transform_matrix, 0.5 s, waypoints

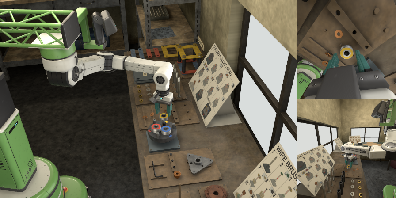R 714 255 852, 0 0 -100, 96 -27 0, 55. Base. Camera 944 -1156 1962, -17 80 -58, 98 18 -5
matrix: 0.268 0.963 -0.002 0.714 0.963 -0.268 -0.002 0.255 -0.003 -0.002 -1.000 0.852; gripper: 0.055
base: 0.000 0.000 0.000

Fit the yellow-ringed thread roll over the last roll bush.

matrix: 0.268 0.963 -0.002 0.715 0.963 -0.268 -0.002 0.255 -0.003 -0.001 -1.000 0.829
